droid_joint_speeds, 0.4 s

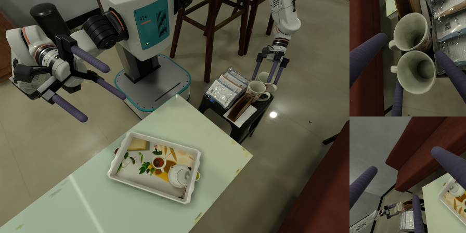R joints 144 115 78 137 67 59 8, 504 -420 465, 97 22 -12, 21 -97 -12, 116. L joints 140 33 4 99 46 -45 49, 666 241 138, 31 -67 -68, -93 -6 -37, 105. Torso joints 304. Camera 781 -451 742, -39 33 -86, 68 73 -3

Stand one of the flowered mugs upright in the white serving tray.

[0.00, 0.00, 0.00, 0.00, 0.00, 0.00, 0.01, 0.00, 0.00, 0.00, 0.00, 0.00, 0.00, 0.00, 0.00, 0.30, 0.000]
